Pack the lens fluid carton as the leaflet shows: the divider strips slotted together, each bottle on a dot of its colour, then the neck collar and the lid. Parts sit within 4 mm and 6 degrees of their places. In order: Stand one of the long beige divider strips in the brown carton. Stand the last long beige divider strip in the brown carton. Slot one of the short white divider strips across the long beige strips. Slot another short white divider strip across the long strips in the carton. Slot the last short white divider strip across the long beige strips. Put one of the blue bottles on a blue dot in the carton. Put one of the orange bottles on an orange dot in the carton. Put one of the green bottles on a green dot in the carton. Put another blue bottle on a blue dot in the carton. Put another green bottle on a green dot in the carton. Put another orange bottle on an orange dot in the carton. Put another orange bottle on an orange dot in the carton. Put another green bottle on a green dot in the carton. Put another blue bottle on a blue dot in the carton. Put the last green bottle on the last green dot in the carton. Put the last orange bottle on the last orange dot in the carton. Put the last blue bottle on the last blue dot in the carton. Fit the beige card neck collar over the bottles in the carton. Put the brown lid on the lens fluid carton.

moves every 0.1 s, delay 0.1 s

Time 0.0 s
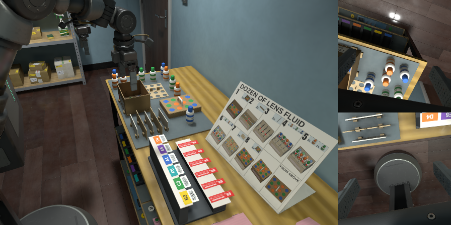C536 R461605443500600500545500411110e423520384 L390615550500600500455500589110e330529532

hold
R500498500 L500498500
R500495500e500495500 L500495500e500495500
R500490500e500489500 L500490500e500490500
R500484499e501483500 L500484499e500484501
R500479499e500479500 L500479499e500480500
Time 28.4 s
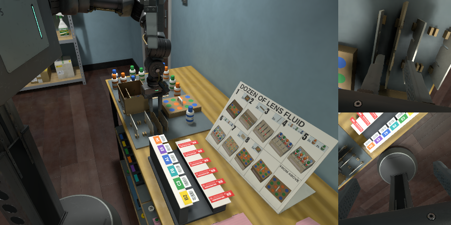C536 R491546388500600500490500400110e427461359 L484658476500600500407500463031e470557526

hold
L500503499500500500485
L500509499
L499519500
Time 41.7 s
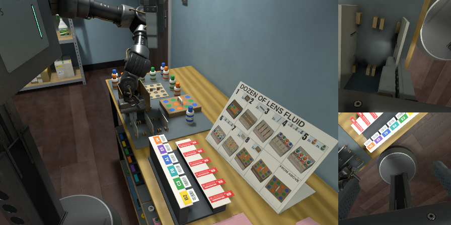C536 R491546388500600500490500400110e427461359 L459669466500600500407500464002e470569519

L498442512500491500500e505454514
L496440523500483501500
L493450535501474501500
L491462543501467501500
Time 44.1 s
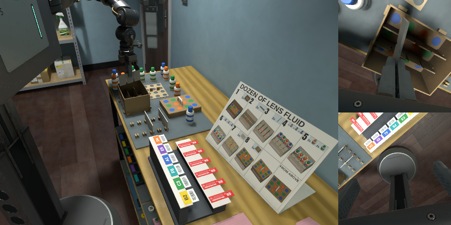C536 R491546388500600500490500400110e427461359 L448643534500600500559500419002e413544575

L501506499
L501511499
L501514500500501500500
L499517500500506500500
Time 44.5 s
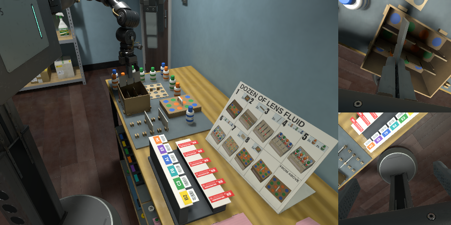C536 R491546388500600500490500400110e427461359 L448645534500600500559500419002e415545574

L499518500500512500500
L499519499500517500500
L501519500500519499500
L500519500500513499500
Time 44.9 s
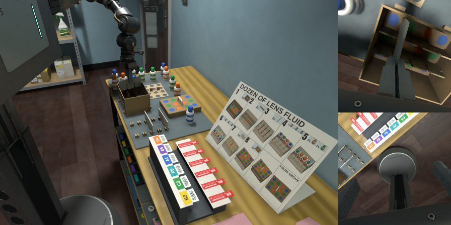C536 R491546388500600500490500400110e427461359 L448653534499600500547501412002e418547573

L500519500
L499518500500501500500
L500518500
L500518499
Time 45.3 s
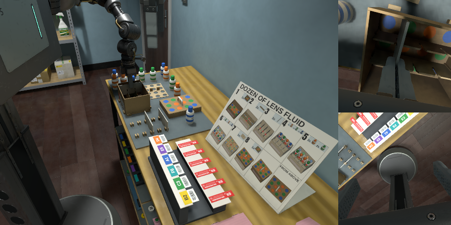C536 R491546388500600500490500400110e427461359 L448660534500600500537500407002e421550572

L500518500
L500517500
L499516500
L500511500
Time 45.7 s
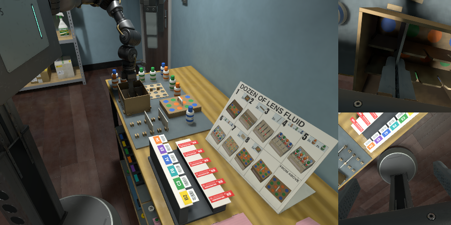C536 R491546388500600500490500400110e427461359 L448668534500600500537500407002e424553570

L499506500
L500502499
hold
hold
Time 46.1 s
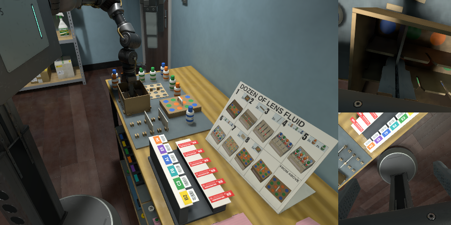C536 R491546388500600500490500400110e427461359 L448671534500600500537500407002e425555569

L500500500500500500514
L500500500499500500510
hold
hold
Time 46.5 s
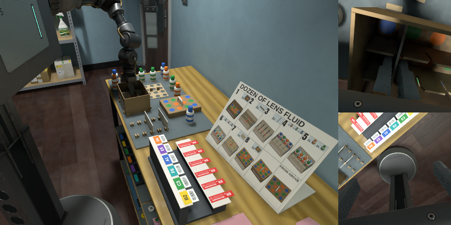C536 R491546388500600500490500400110e427461359 L448671534500600500536500407016e425555569

hold
hold
L500497500
L500490500
L500477500
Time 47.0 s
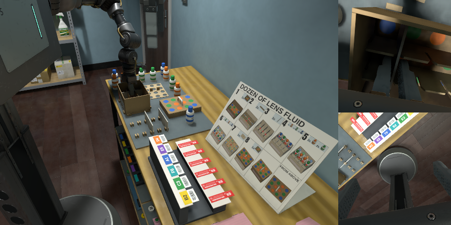C536 R491546388500600500490500400110e427461359 L448670534500600500536500407012e425555570

L500460499
L500453498501501500500
L501459496501502500500
L505472489500508500500
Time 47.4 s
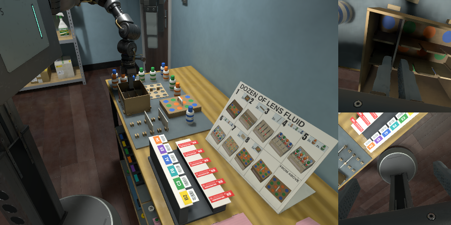C536 R491546388500600500490500400110e427461359 L448657534500600500536500407012e419549573

L511486477500517500500
L517495465500526501500
L522499457500532501500e551505477
L523500452500535500518e555504471
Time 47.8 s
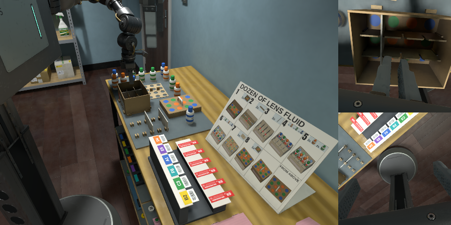C536 R490546388500600500490500400110e427461359 L451650526500600500516500401012e425548570

L523500450500536500500e555504467
L523499450500536500500e553504463
L523499451500537500500e550504459
L522500452500536500500e545503459
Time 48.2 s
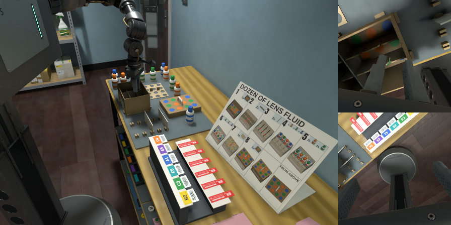C536 R491546388500600500490500400110e427461359 L460650506500600500468500405030e446550557

L523500451500536500500
L523501450500536500500
L523503452500536500500
L519511458500531500500
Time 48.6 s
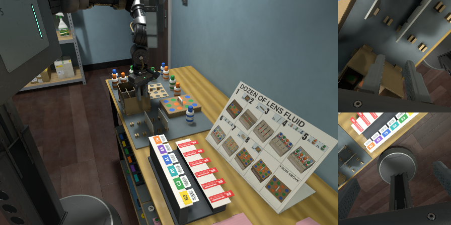C536 R491546388500600500490500400110e427461359 L469650487500600500426500433030e463551539

L515520468499523500500
L509524480499515500500
L505519492
L501511498500502499500
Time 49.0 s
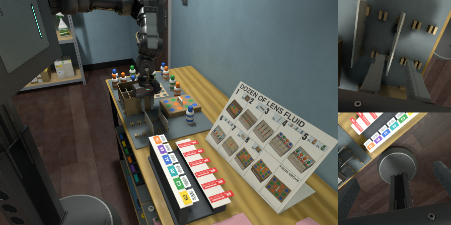C536 R491546387500600500490500400110e427461359 L475656473499600500408499462030e471556526

hold
hold
hold
hold
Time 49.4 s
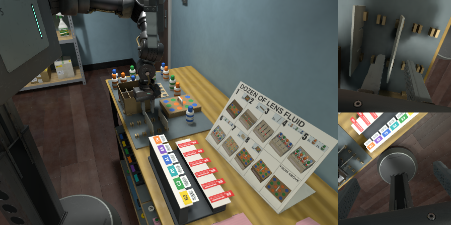C536 R491546388500600500490500400110e427461359 L475659473500600500407500463030e471558524

L500503501500500500486
L500507501
L500515501
L500522500e500511495
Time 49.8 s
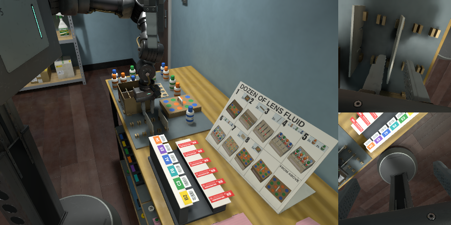C536 R491546388500600500490500400110e427461359 L475660473500600500407500463020e470559524

L500525500e499514495
L500523499
L500515500
L500508500
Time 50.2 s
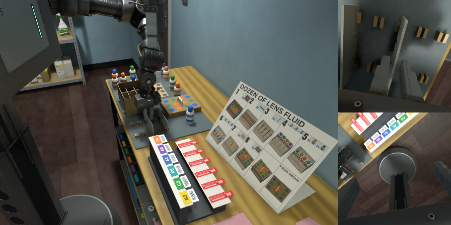C536 R491546388500600500490500400110e427461359 L475669473500600500407500463016e470564522

hold
L500501500
hold
L500500500500500500484
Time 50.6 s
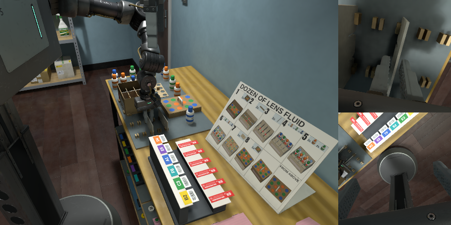C536 R491546388500600500490500400110e427461359 L475671473500600500407500464016e470566522

hold
hold
hold
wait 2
L500493500
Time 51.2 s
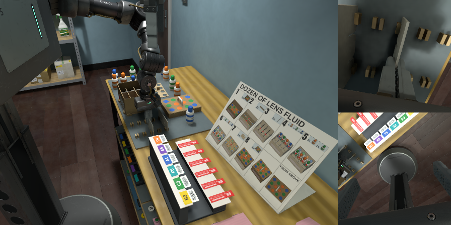C536 R491546388500600500490500400110e427461359 L475671473500600500407500464002e470566522

L500484500
L500466501500499500500
L498451503500497500500
L495441508500491500500
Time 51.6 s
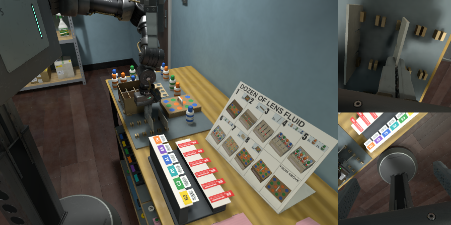C536 R491546388500600500490500400110e427461359 L475663473500600500407500463002e470562524

L491442516500483501500e493460524
L487450526500473501500e486465529
L484462533500467501500e480471533
L482478536500463501500e475486534
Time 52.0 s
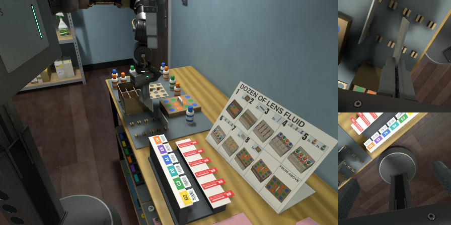C536 R491546388500600500490500400110e427462359 L472641480500600500420500439002e468547533

L482491536500463501500e473493534
L482498536500463500500e471498532
L482500536501463500500e469501533
L482500535500463500500e466502531
